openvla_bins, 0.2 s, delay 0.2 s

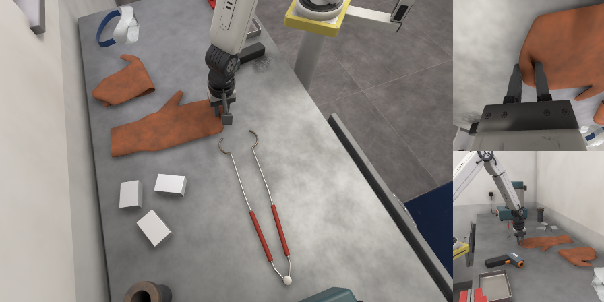R -15 -114 717, -2 48 88, -96 23 -15, 18. Camera 753, -7 -45 -89

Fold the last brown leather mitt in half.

128 128 128 129 129 127 28
